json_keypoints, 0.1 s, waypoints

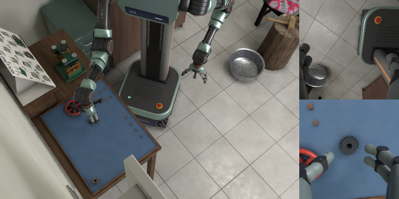R 617 -144 871, 0 0 -100, 65 76 0, 52, tips 0 -35 145, 12 34 146, -12 34 146. L 92 311 674, 0 0 -100, 0 -100 0, 126, tips 0 75 145, 12 -74 147, -12 -74 147. Base. Camera 1217 328 2446, -44 -12 -89, -30 95 2
{"right": {"points": [617.4, -144.5, 991.4, 593.9, -171.4, 871.4, 640.3, -116.5, 871.5], "thumb": [0.0, -35.0, 145.3], "index": [11.5, 34.1, 146.4], "middle": [-11.5, 33.8, 146.0]}, "left": {"points": [92.4, 310.9, 794.4, 92.2, 237.7, 674.4, 92.1, 383.8, 674.3], "thumb": [0.0, 75.1, 145.4], "index": [11.5, -74.1, 146.5], "middle": [-11.5, -74.1, 146.5]}, "base": [0.0, 0.0, 0.000]}

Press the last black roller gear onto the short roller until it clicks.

{"right": {"points": [616.1, -145.6, 991.4, 593.8, -171.5, 870.8, 640.7, -116.8, 871.9], "thumb": [0.0, -35.3, 145.3], "index": [11.5, 34.4, 146.4], "middle": [-11.5, 34.1, 146.1]}, "left": {"points": [92.4, 311.1, 794.3, 92.3, 238.0, 674.3, 92.3, 384.1, 674.2]}, "base": [-0.1, -0.1, 0.001]}
